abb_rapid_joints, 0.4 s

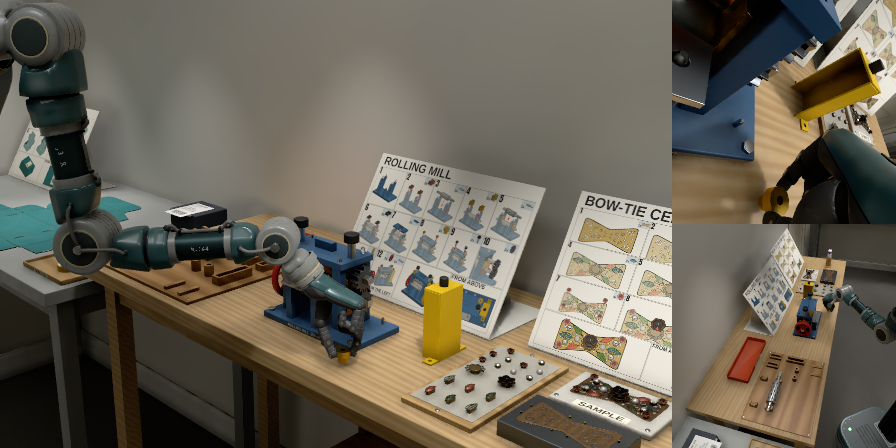R joints -2 5 85 90 -1 -55 -20, 83 -645 22, -25 -9 -96, 35 -94 0, 11, tips 16 28 124, 15 63 125, 7 45 63, -10 43 56, -22 42 51. Torso joints 894. Base. Camera -1207 -813 648, 95 13 -29, 14 -99 0
MoveAbsJ [-1.8,4.6,84.8,90.4,-0.8,-55.4,-19.7], vmax, fine, tool0;
g_MoveTo 10.6;
Set_thumb [16.1,28.3,124.0];
Set_index [15.2,62.9,125.5];
Set_middle [6.9,44.8,62.5];
Set_ring [-10.4,43.0,55.8];
Set_little [-22.2,42.0,50.5];
Set_torso [893.8];
Set_base [0.0,0.0,0.0];

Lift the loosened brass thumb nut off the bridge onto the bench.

MoveAbsJ [-1.7,4.8,84.7,90.4,-1.0,-55.5,-19.6], vmax, fine, tool0;
g_MoveTo 0.0;
Set_thumb [16.5,47.2,118.1];
Set_index [19.1,42.3,117.5];
Set_middle [6.8,44.9,62.5];
Set_ring [-10.8,42.5,55.7];
Set_little [-21.8,42.0,50.4];
